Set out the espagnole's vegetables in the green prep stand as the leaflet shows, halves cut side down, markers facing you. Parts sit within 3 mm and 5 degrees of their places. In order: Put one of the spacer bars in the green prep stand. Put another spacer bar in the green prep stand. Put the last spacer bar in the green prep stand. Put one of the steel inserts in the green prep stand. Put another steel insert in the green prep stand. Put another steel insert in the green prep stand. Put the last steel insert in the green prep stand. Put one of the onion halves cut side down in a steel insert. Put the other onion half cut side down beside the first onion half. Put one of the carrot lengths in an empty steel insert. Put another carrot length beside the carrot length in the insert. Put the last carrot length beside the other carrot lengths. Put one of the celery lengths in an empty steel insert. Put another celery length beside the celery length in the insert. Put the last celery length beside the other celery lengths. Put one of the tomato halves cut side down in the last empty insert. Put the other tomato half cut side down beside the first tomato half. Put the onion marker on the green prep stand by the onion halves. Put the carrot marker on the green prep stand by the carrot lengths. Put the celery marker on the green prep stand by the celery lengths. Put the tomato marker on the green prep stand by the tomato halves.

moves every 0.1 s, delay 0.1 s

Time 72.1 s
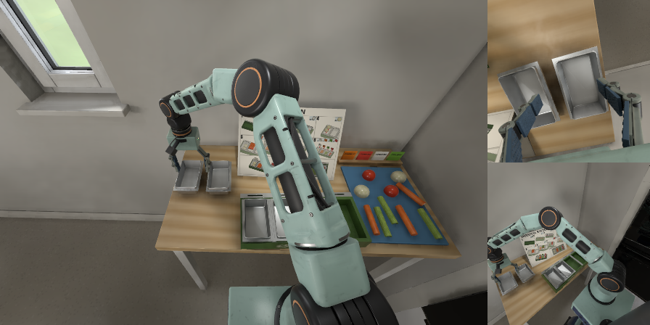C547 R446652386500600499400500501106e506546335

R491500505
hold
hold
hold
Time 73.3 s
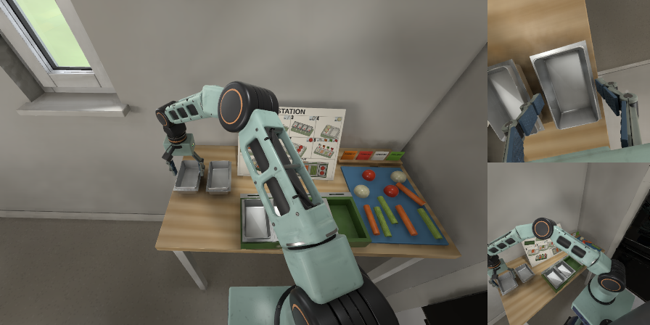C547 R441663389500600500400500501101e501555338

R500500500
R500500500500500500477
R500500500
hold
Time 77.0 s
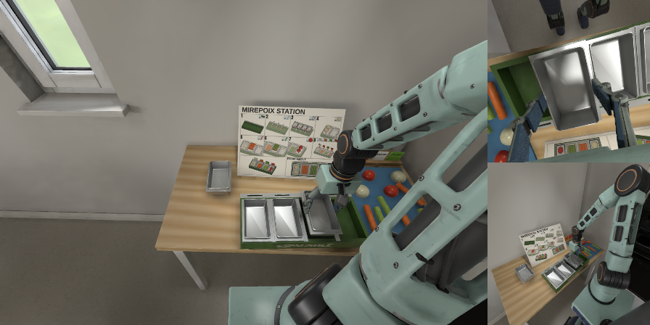C547 R563648338500600499400500498085e561508287

hold
R500500500
hold
R502501500
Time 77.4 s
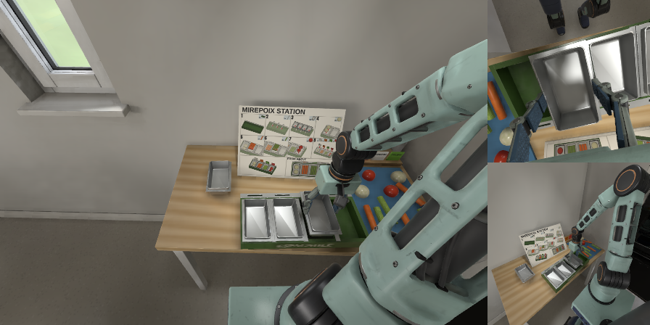C547 R563648338500600499400500498085e561508287

R504503500
R505504500
R505504500
R505503500
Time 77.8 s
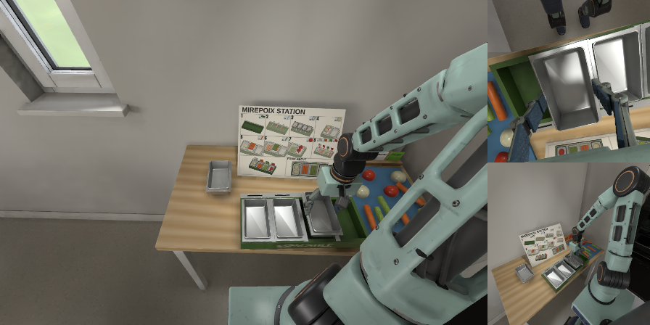C547 R565650338500600499400500498085e562509288

R504505500
R502513499499500499500
R501522499499500500500
R501526499
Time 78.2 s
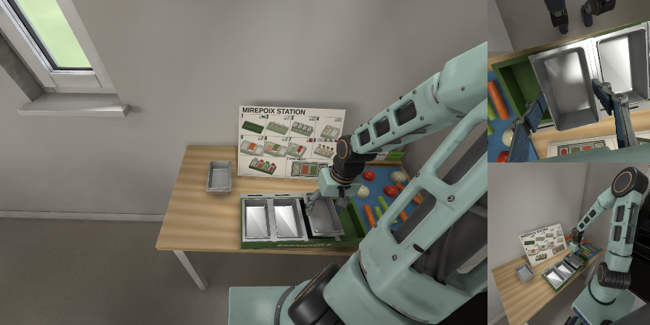C547 R567652340504600500400504498086e563509292

R502529499
R502501503499500500500
R502499503
R501505501500500503500
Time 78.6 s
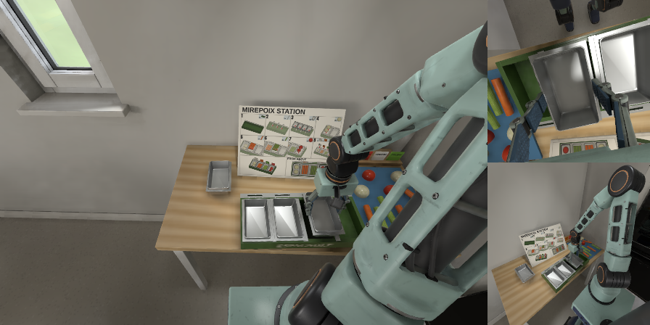C547 R567651339509600500400509498086e559508291

hold
hold
R499504500
hold
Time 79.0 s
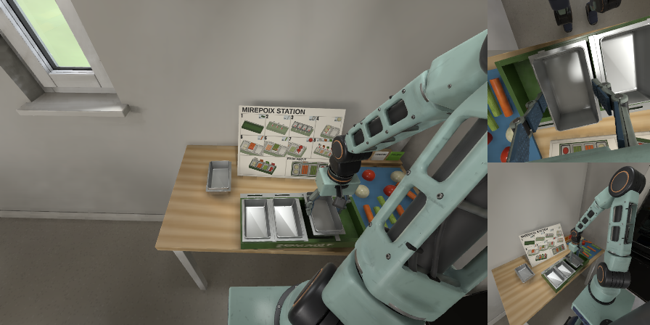C547 R567651340506600500400506498085e560509291

R499502500
hold
R499501500
hold
R499498499500500502500
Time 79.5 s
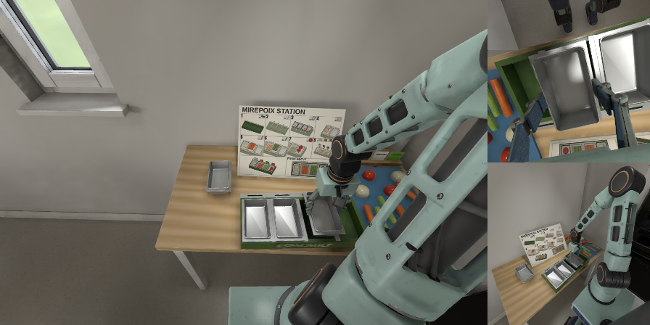C547 R566651340506600500400506498085e560509291

R498493499500500503500
R496491498500500504500
R491495497499500504500
R492499497499500503500
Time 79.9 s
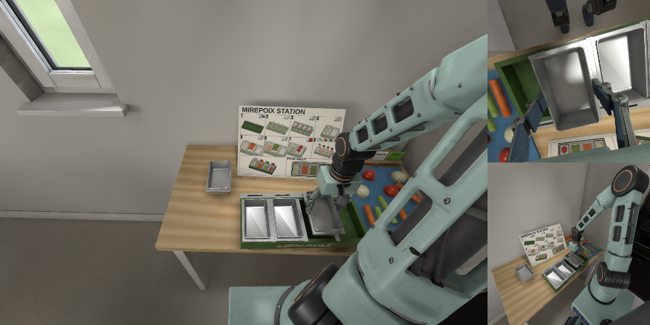C547 R565649339502600500400502498085e560508288

hold
R499499500
hold
hold
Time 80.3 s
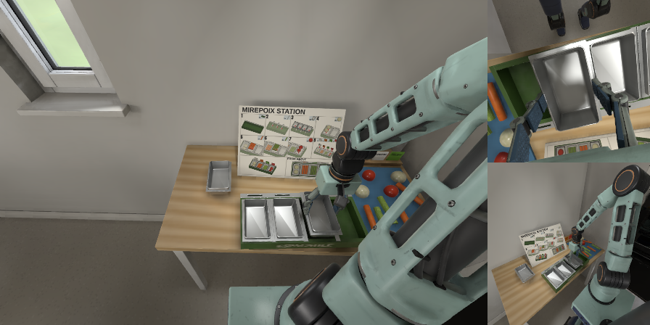C547 R563649338500600499400500498085e561508288

R500503500
R500509500
R500515501
R500520500
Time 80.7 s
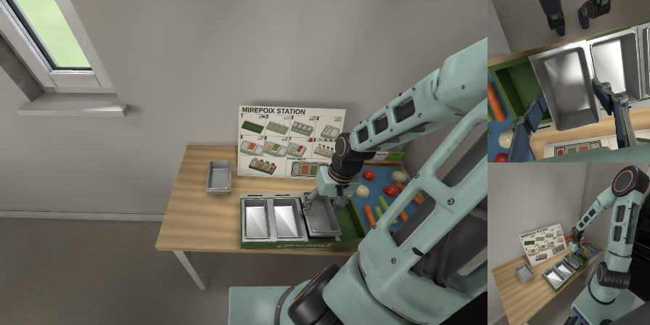C547 R563650338500600499400500498085e562509289

R499520500
R499515500
R500508500
R500503500
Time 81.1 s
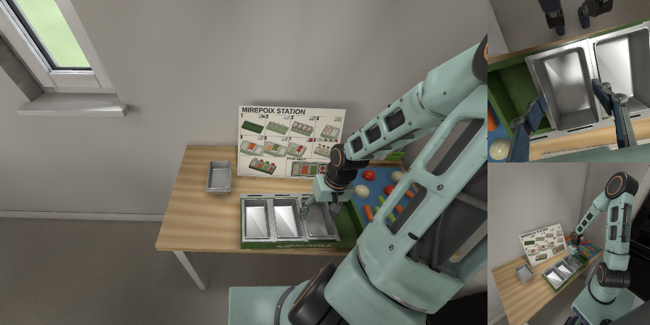C547 R563659338500600499400500498085e565513297

hold
hold
R500500500499500500510
R500500500499500500504
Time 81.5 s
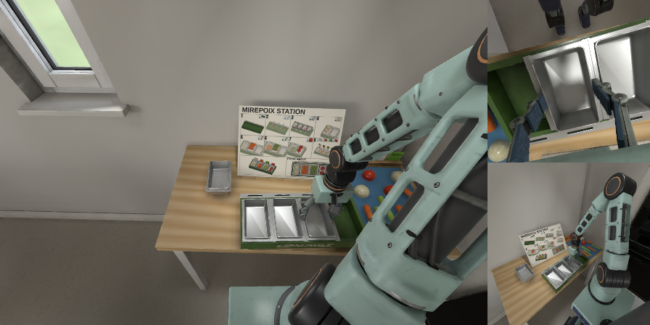C547 R563660338500600499400500498085e565513297

hold
R500494500
R500485500500500500516
R494482504
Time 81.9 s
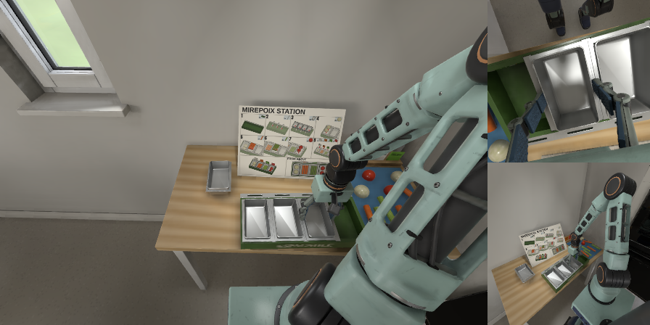C547 R563659338500600498400500498090e564513296

R484484509
R470490517e491498505
R457496524e489502517
R450500528
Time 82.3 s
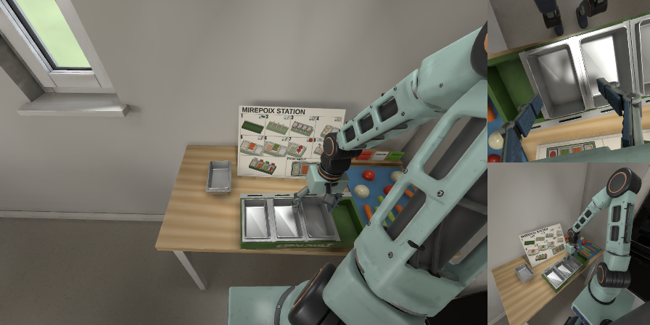C547 R556652343500600498400500498105e560510294

R447501529501499501500
R447500529
R447500530
R447501530
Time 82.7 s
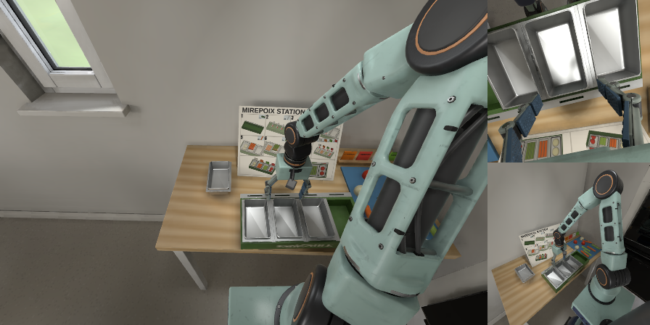C547 R533652355500600499400500497106e552513305

R447501530501500500500
R447501530e479516526
R447501530
R448501530
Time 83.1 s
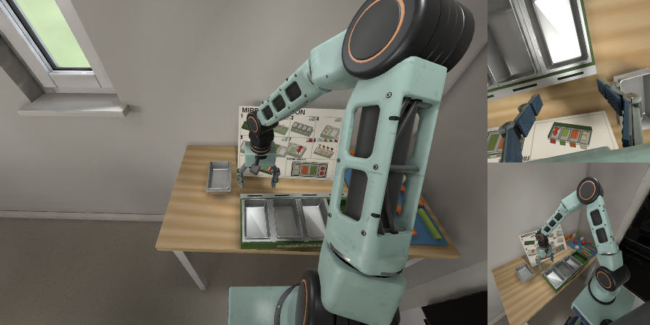C547 R506652370500600499400500498105e539522320

R446500530
R449500528
R454501526
R463501521
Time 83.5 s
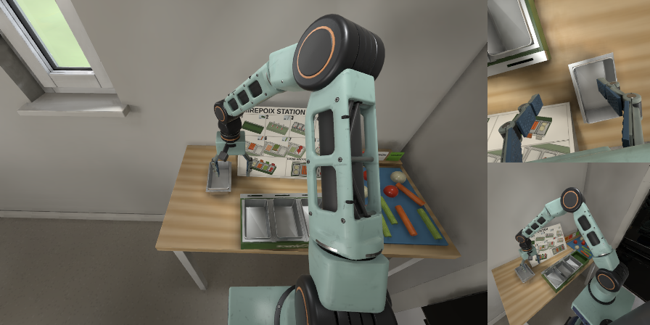C547 R486652381500600499400500498105e530530328

R475501514
R487500508
hold
R500500501
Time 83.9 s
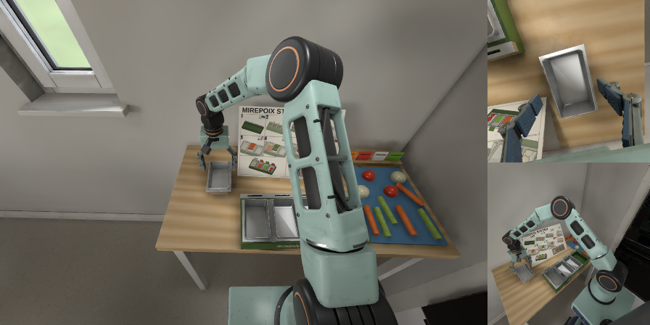C547 R473652388500600499400500497105e522536332

hold
R500500500501499500495
R500505500
R499512501
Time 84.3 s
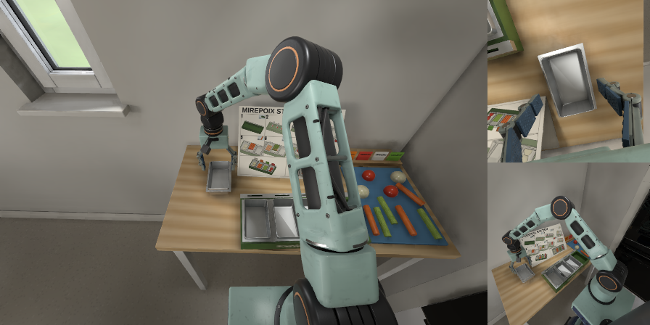C547 R473652388500600500400500497105e522536332

R499518501e499511507
R499520500e499511508
R500518500e498509506
R500514500e498507504
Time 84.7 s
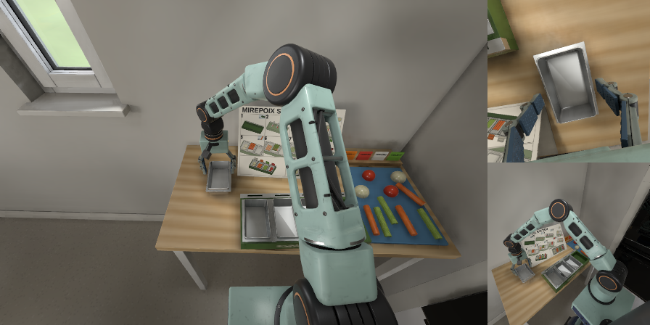C547 R473660388500600500400500497100e521541336

R499509500e499504502
Re499501501
hold
R500499500501500500477
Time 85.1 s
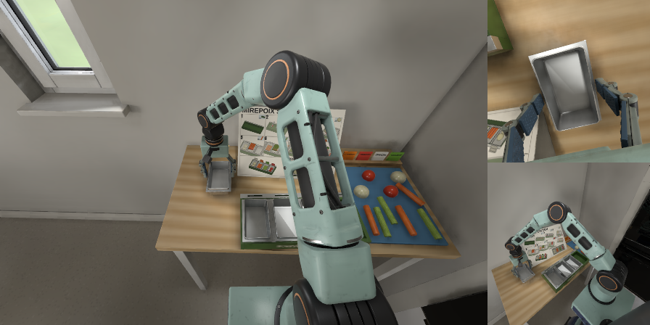C547 R473664388500600500400500497100e521542336

hold
hold
hold
hold
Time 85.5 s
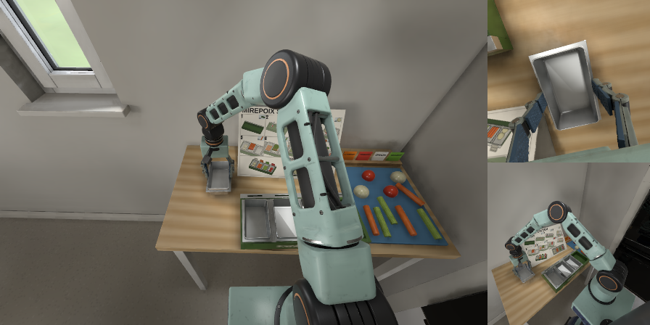C547 R473663389500600501400500497086e520541336

hold
hold
hold
R501490500
R501477499
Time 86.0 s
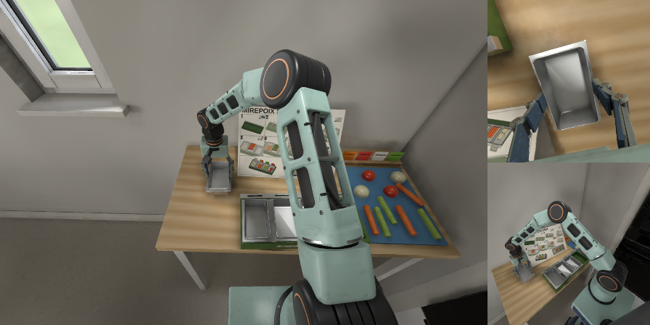C547 R473663389500600501400500497085e520541336

R504461496
R508452492
R517455484
R526465476e522469473
